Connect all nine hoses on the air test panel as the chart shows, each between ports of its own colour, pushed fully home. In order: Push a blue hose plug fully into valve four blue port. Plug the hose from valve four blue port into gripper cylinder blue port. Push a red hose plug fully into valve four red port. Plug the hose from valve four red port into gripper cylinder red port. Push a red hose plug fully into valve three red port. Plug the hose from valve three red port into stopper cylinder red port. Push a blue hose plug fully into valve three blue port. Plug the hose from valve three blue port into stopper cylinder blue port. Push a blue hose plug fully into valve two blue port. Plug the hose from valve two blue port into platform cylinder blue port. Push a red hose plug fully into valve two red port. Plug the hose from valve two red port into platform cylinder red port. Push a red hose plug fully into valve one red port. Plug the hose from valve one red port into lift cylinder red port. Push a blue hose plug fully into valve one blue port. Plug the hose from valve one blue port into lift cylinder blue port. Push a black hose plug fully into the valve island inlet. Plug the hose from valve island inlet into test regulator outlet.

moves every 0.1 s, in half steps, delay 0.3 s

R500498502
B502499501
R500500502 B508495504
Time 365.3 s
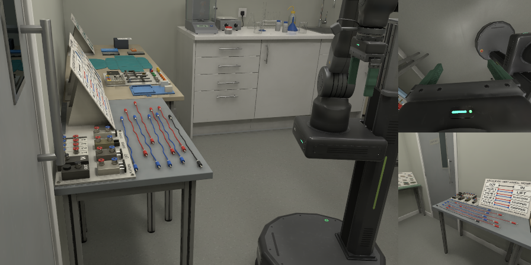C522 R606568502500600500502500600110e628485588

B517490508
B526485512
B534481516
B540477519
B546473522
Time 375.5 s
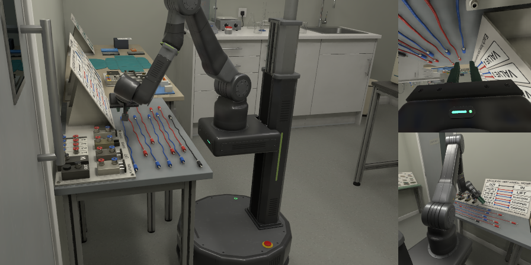C522 R423632629478562576404500472023e483521608

R488540553500502500500
R492538543
R494534529
R497528518
R498522512
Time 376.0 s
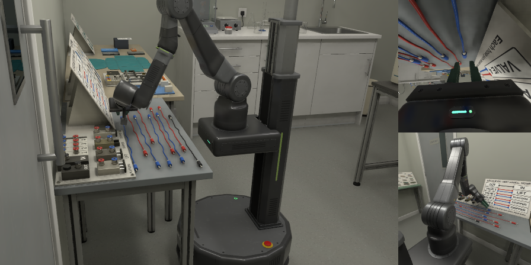C522 R420640639480562576403500474023e476525610

R501514506
hold
hold
R502498500500500500477
hold
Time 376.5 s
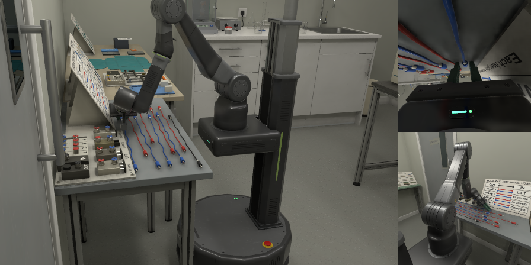C522 R420646643479562576404500474023e471529611

hold
hold
hold
hold
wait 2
R500500502
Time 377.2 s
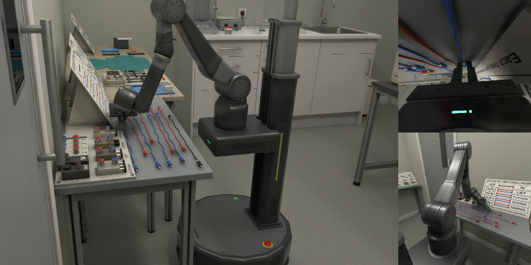C522 R420646643479562576403500474011e471529611

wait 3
R502476500496506499500
R502452498490514498500
R506440491482530499500
R511442476474542497500
R515448454470550498500
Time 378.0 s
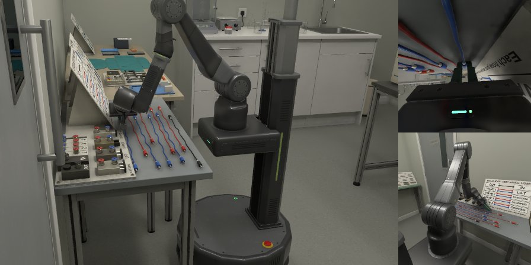C522 R419643643482563575403500477011e474526613

R518454436467552500500
R520458428467552504500
R520458428468552506500
R521458431468552510500
R520458430469552512500
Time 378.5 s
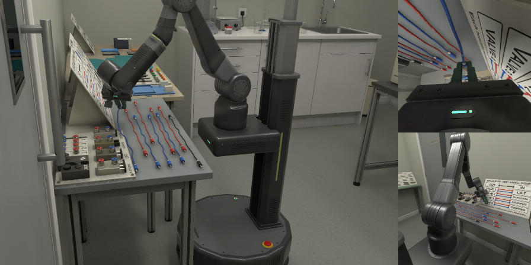C522 R422629632509581558401499517011e482518617

R520456430470554517500
R518458428472554519500
R516458430473552521500
R510462429477552522500
R497470430479552524500
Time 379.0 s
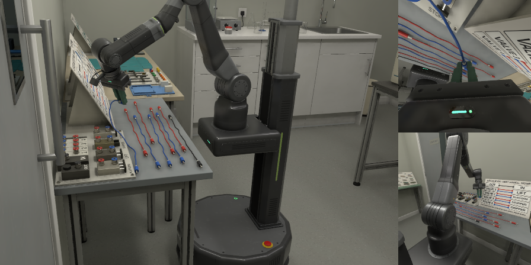C522 R427618613519595526421499561011e491512622

R483480430480552529500
R470488431484552530500
R460492431488552530500
R454496432490552533500
R454498432493552535500
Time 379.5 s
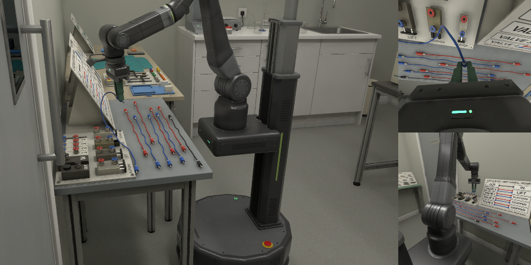C522 R426611594502600502458499591011e500508623

R454498432496550534500
R454498432499550535500
R452498434503552535500
R454498434506552534500
R453498436510552532500
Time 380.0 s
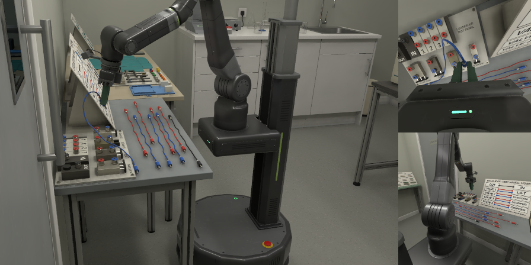C522 R414610576473596502505500600011e499511614

R452500440512550531500
R447518459511540527500
R445534481509528518500
R447542502506518511500
R452542507505512507500
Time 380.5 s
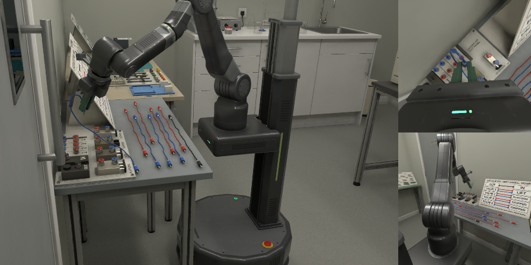C522 R401610558454584527550499587011e490525595

R460542509503508505500
R466540508501506504500
R480534506
R493526505
R502514502
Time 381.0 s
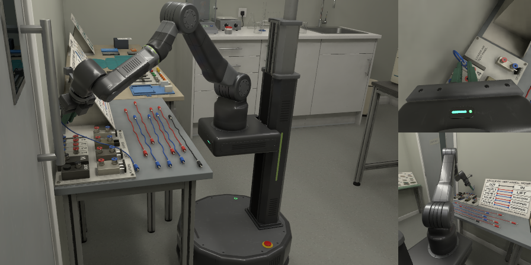C522 R387622558452579538562499579011e480537587

hold
hold
hold
hold
hold
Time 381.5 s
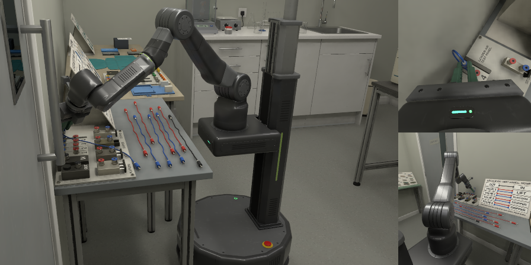C522 R386627559452579539562500578011e478539586

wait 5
R502502513
R502504521
R501506516
R501508506
hold
hold
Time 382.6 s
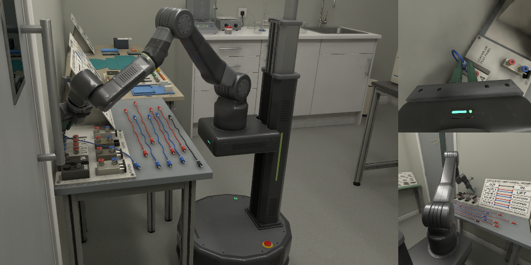C522 R386628561452579538562500578011e478538588

R501498496
R500498492
R498500489
R498498489
R498498489
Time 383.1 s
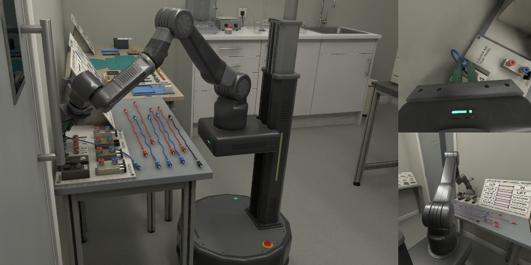C522 R386629560452579538562500578011e478539587

R498498489
R498498489
R498498489
R498498489
R500498492
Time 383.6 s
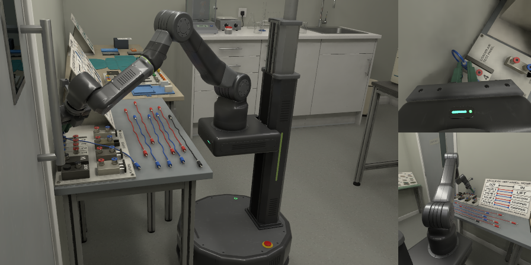C522 R385629557452579539562500578011e477542585

R501498496
hold
R502496509
R503492515
R506490522
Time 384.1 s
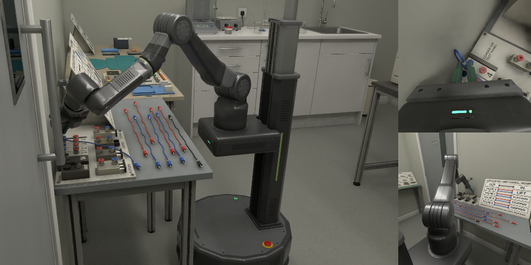C522 R384629554452579539562500578011e477543584

R506490522
R503492517
R502496509
hold
R502498502
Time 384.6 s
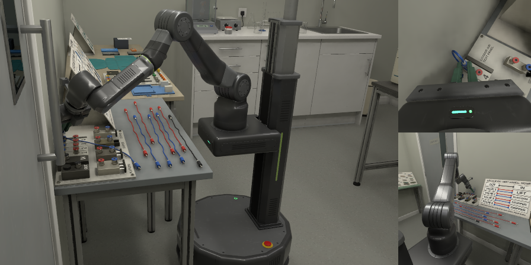C522 R385627558451579538562500578011e478540586

R501498504
hold
hold
hold
hold
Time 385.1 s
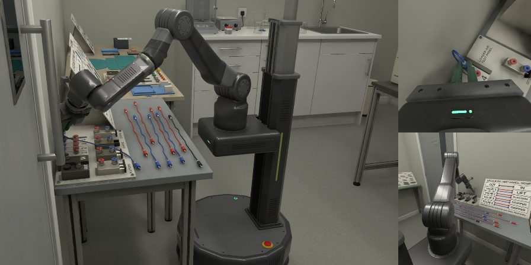C522 R385627559452579539562500578011e478539586

R502496502500488500500
R502496502500476500500
R502494502500472502500
R502496502500472500500
R502496502500470500500
R502496502498470500500
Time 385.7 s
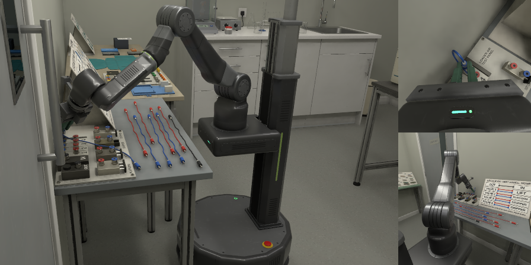C522 R385627559446578532551500586011e479536589

R502496502498470500500
R501498504500470500500
R500498502500470500500
R502498502500472500500
R502498502500472500500
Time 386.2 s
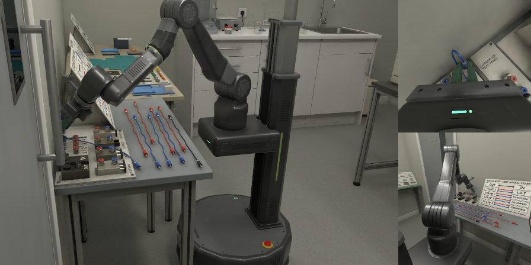C522 R385627559440578516525500597011e482530595

R502498502498470500500
R502500502498470500500
R502500502500472500500
R500500502500472500500
R501502504500472500500
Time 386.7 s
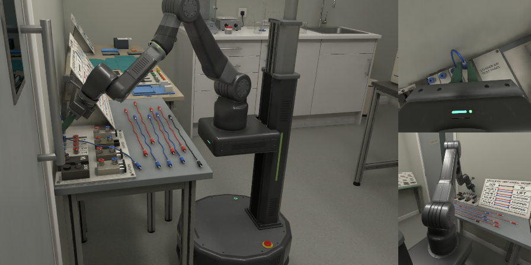C522 R385627559438579499499500600011e482526600

R502500502500482502500
hold
hold
hold
hold
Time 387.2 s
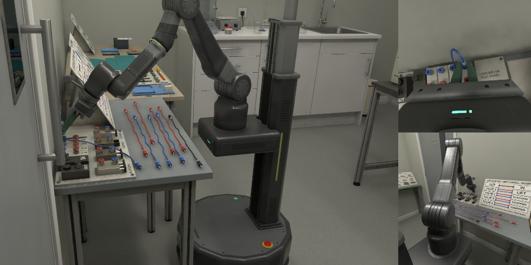C522 R385627559439578488480500598011e482524603

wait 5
R500502502
R500508502
R500512502
R502512502
R502512500
R502512502
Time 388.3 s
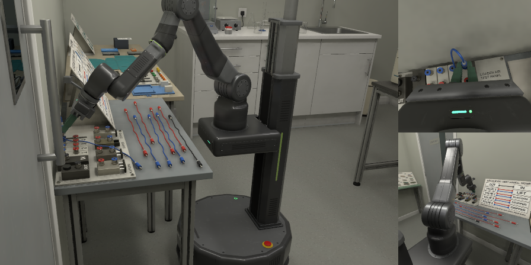C522 R385629559439578488481500598011e481525603

R502510502500500498500
hold
R502506502
hold
hold
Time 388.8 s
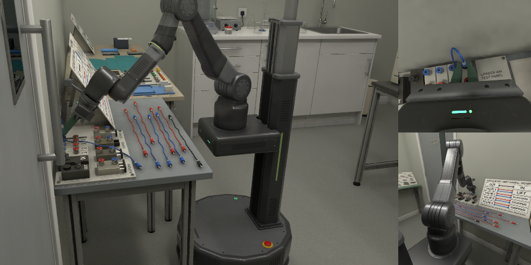C522 R385631559439578488480500598011e480526602

R502512502
R504522503
R504528503
R502534502
R502530502
hold
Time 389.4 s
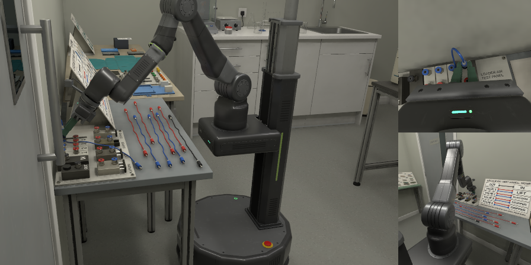C522 R385632559438577488480500598011e480527602

R504512503
R504500503
R504498503
hold
hold
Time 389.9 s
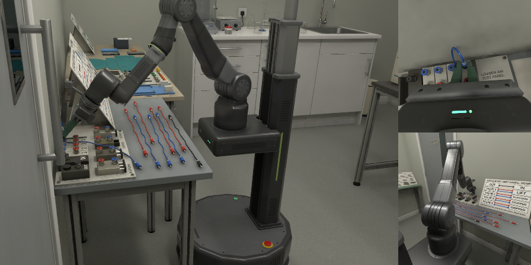C522 R385632559438578488480500598011e480527602

R504498503500500500512
hold
hold
hold
hold
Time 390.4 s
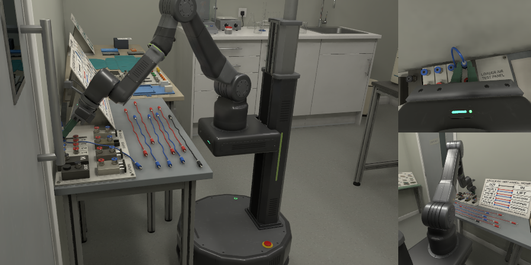C522 R385632559439578488480500598011e480527602

hold
R504494503
R517476505
R535454509
R549436511500500498500
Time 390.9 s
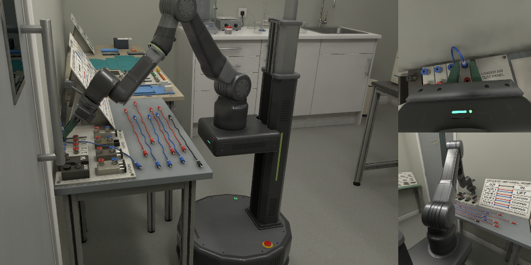C522 R385632559439578488480500598023e480527602

R554428515501504494500
R556428517503516482500
R556436517504528466500
R560454503503534454500
R565472488502538447500
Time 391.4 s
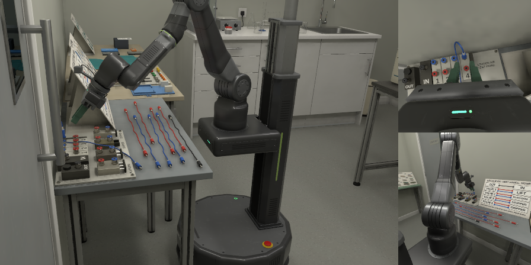C522 R397616562443581492485500599023e493516608

R570488473498538447500
R572498463494538448500
R573504459491540449500
R573504457487540449500
R573506457483538450500
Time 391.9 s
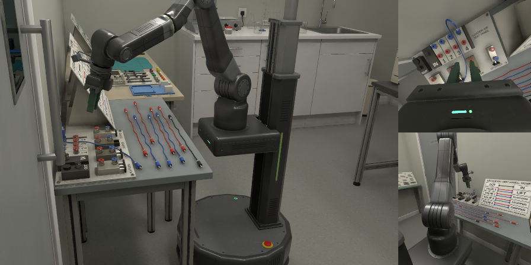C522 R414610558483598503518500598023e494517605

R571504459479540451500
R566510464477540453500
R561520469474540456500
R552536482469538457500
R544552494467540459500
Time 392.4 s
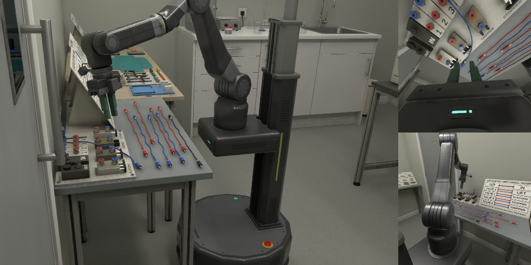C522 R433612546524596485552500585023e490520603

R534562503464540463500
R529566506462538466500
R523556507466532473500
R517542507475526481500
R511524504486516489500
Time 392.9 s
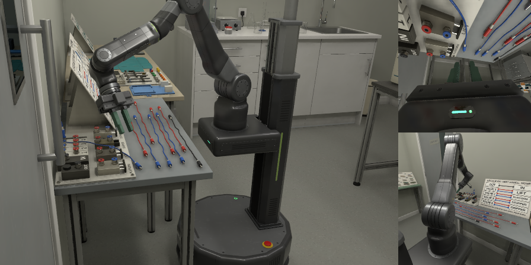C522 R444625544543573447578500563023e483521608

R506512503493506495500
hold
hold
hold
R511510484
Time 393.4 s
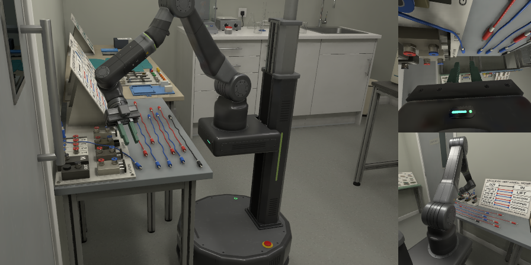C522 R446632544542562433585499553023e478524610

R523524466500498500500
R529534453500496500500
R527534454
R521532465500498502500
R516526481
R508522491
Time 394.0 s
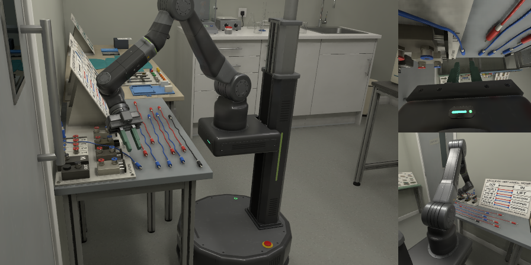C522 R451637537543562434584499554023e477528603

R507518497
R510512502
R513504507
R513500509
R513500509
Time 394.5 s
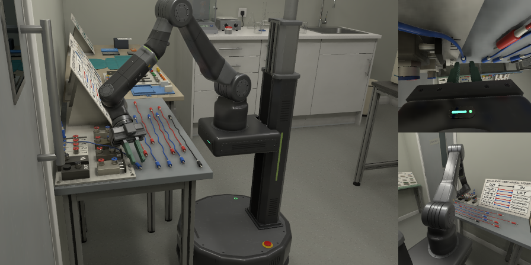C522 R454644532543562434584500555023e476531599

R509506508
R505510505
R502508502
hold
hold
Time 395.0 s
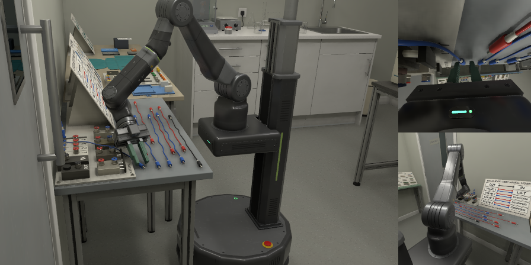C522 R456645534543562434584500555023e476531599

R500500502500500500477
hold
hold
hold
hold
hold
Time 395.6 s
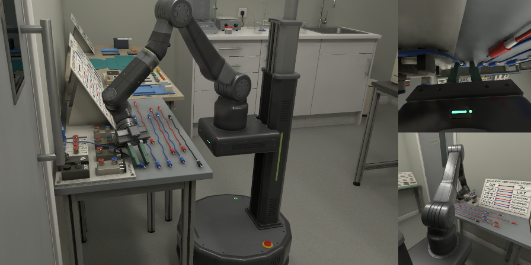C522 R456646534543562434584500555017e476531599

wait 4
R502478502506498503500
R502456502515496509500
R500440508527492519500
R495438517539490528500
R486440530545490533500
R478442543546488537500
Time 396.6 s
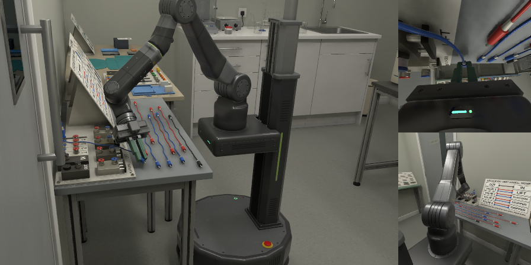C522 R456639535541571442582499557011e483525601

R474442548547488540500
R472442550547488542500
R470446549545488541500
R464452550545488541500
R456460549545488543500
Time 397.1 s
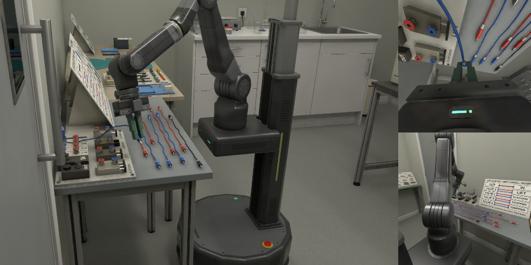C522 R451624545517597481576500565011e501514605

R448468547544488545500
R440476548542488545500
R438482547540488544500
R438498545537488542500
R443516542530490536500
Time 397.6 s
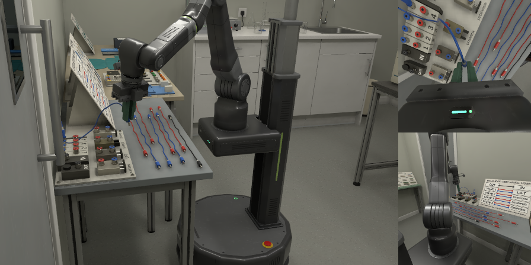C522 R438614557479596520568500573011e507513603

R454538536520494524500
R468550528511496514500
R478552520
R485546515503498505500
R492536511
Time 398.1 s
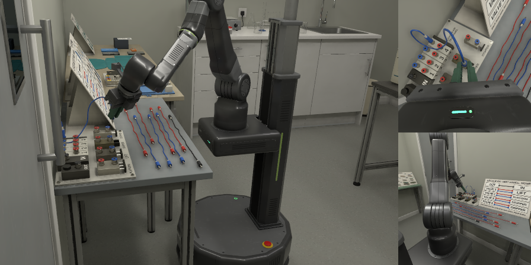C522 R425620566453580538563500578011e502518597

R499528506
R502514502
hold
R502500502
hold
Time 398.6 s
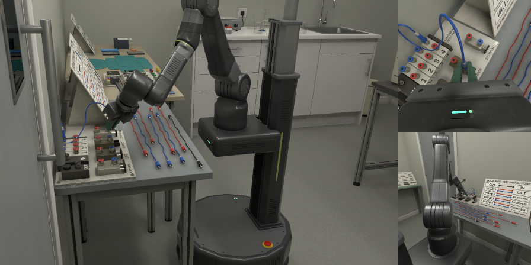C522 R423629568451578539562500578011e498521593

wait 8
R502502502
R500508500
R500510500
R500510502
R502510502
